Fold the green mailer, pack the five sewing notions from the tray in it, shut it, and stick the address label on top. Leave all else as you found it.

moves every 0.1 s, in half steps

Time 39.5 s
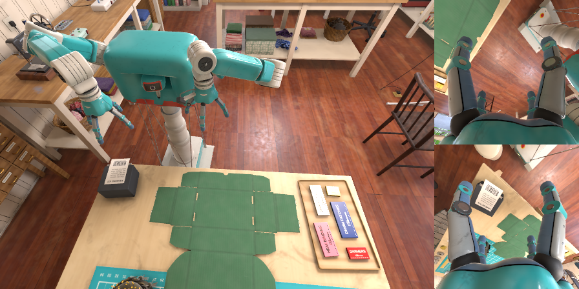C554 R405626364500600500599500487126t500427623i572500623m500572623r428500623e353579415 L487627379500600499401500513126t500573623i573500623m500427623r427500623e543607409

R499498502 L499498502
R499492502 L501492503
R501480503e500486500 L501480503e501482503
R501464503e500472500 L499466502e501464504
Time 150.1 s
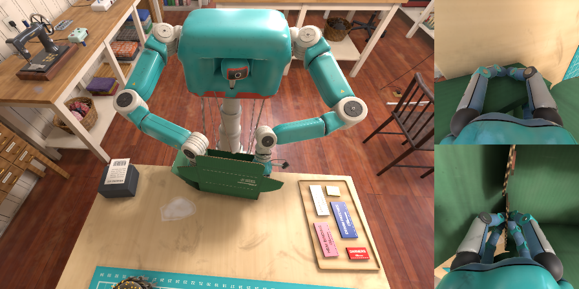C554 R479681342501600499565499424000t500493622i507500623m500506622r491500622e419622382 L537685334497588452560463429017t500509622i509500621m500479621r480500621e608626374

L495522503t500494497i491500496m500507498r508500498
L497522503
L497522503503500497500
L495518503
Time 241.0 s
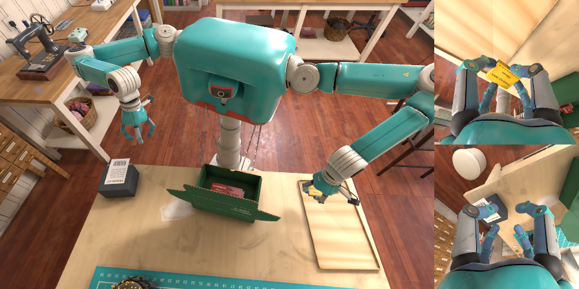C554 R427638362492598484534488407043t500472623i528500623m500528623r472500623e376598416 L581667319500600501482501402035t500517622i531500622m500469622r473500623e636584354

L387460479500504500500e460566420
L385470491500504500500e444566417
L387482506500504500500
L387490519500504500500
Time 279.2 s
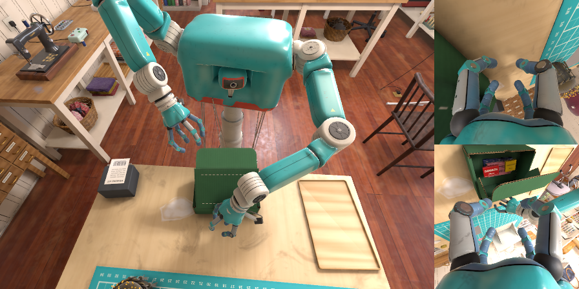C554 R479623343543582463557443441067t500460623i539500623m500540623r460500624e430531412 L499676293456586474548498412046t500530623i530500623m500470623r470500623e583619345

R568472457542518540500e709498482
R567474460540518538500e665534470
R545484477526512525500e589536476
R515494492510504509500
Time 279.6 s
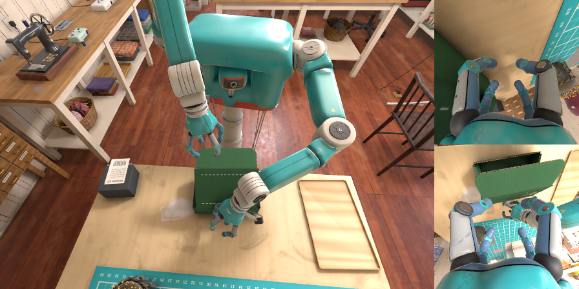C554 R491619335516597483559477423067t500460623i539500623m500540623r460500624e464535407 L499676293456586474548498412046t500530623i530500623m500470623r470500623e583619345

R499496502
hold
R503496503
hold
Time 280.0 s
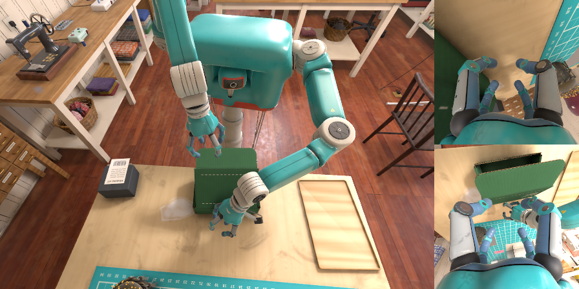C554 R491619336515598484559478423067t500460623i539500623m500540623r460500624e464535407 L499676294456586474548498412046t500530623i530500623m500470623r470500623e583619345

R500500500499488502500t500493500i508500500m500508501r493500500e488502492 L499500502504496501500
R505506497500462506500t500484500i516500500m500516501r484500500e471512474 L499502502514486502500
R509514492499442510500t500478500i524500500m500524500r477500500e458524460 L502506501524478503500
R510516488499436510500t500473500i527500500m500527500r473500500e457532457 L503508499527476502500
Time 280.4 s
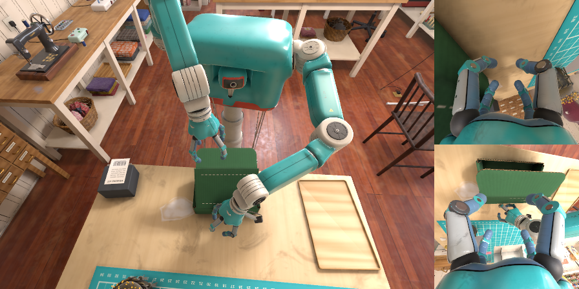C554 R492621335515598488577480440094t500446624i553500624m500553624r447500624e459538402 L499677294457588478556507417046t500530623i530500623m500470623r470500623e581620345

R509514490499436510500i520500499m500520499r480500499e463534459 L504508501522480503500
R509512492501436511500t500490499e471536459 L501504509512488502500
R511512493501434511500e479538462 L503502511506494500500
R511514491499434510500e489538467
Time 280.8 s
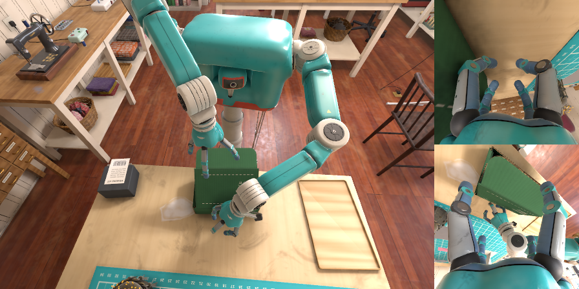C554 R494625332512599495598487484126t500427623i572500623m500573623r428500623e452545393 L500679295458589484564517425046t500530623i530500623m500470623r470500623e580621345

R509516490499436510500
R511516491499436510500
R513514493499436510500
R511514493499436510500
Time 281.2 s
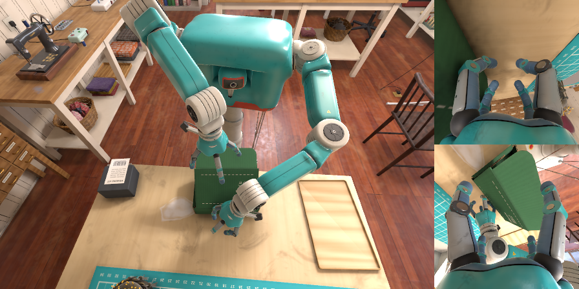C554 R496628330507600498595494532126t500427623i572500623m500573623r427500623e453553388 L500679295458589484564517425046t500530623i530500623m500470623r470500623e580621345

R510518495501436511500
R509524499501440509500
R508534507500454506500e499526485
R504542520499476504500e488516490
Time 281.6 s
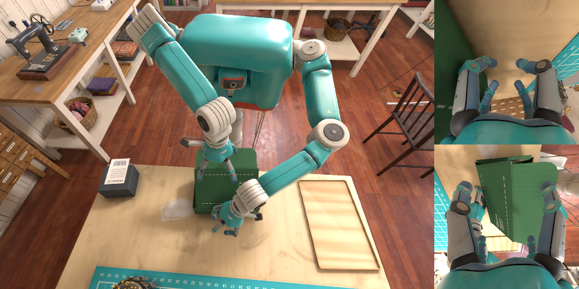C554 R498634329500600500573499568126t500427623i572500623m500573623r427500623e455559384 L500679295458589484564517425046t500530623i530500623m500470623r470500623e580621345

R502548528
R502548528
R500546525500500500500
R500546525
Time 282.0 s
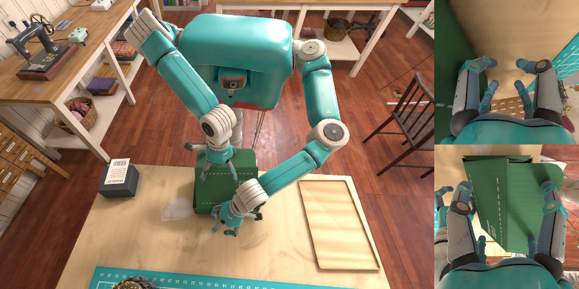C554 R498645335500600500570500571126t500427623i573500623m500573623r427500623e453561383 L500679295458589484564517425046t500530623i530500623m500470623r470500623e580621345

R499546523
R500544519498500499500m500498501
R500542515496500501500
R499540508492500499500i499500501
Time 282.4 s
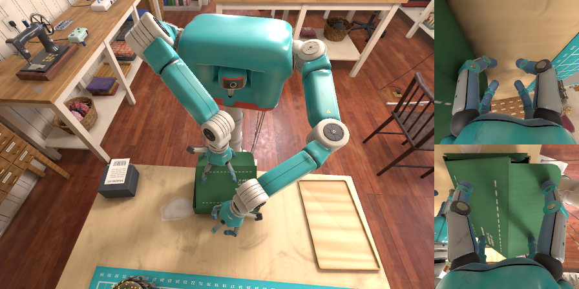C554 R498655339500600499570500571126t500427623i574500623m500575622r427500623e453563382 L500679295458589484564517425046t500530623i530500623m500470623r470500623e580621345

R501532503492500499500i498500501m500497501
hold
Rm500496501
Ri496500501m500496502
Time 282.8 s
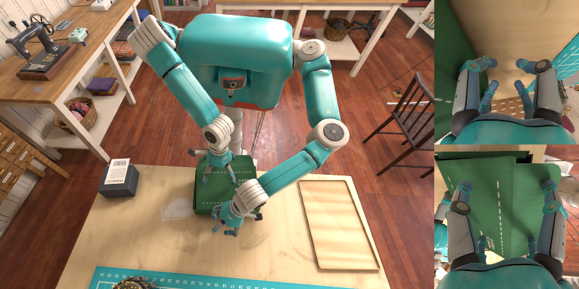C554 R498660339500600496570502571126t500427623i574500623m500575622r427500623e454564382 L500680295458589484564517425046t500530623i529500623m500470623r470500623e579621345

Rm500495502
R500502494494500500500i496500502 Li501500500
R499510483487500500500m500495502e501508496
R500514475487500500500m500495502e499518491
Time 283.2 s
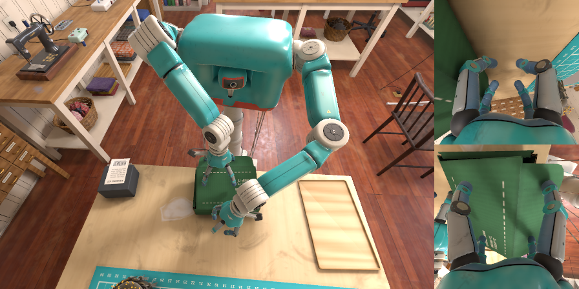C554 R498661338500600492570505571126t500427623i574500623m500574623r427500623e455565382 L500679295458589484564517425046t500530623i529500623m500470623r470500623e579621345

R500514468496500501500e498532487
R500512466504500501500
R502512467510502501500i495500502
R500510475511502499500m500494502
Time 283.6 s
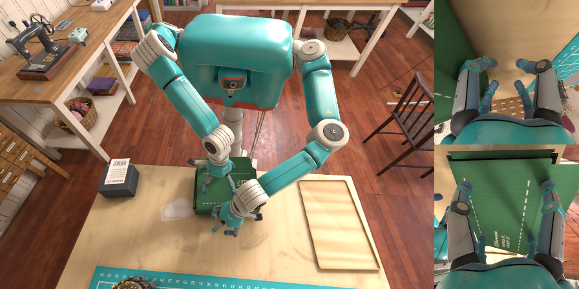C554 R498664331500600495571504571126t500427623i572500624m500572623r427500623e455573379 L500680295458589485564517425046t500530623i530500623m500470623r470500623e579621345

R500514487503500499500
R501514496i498500500 Li501500500
Ri499500500m500499501
Rm500500501
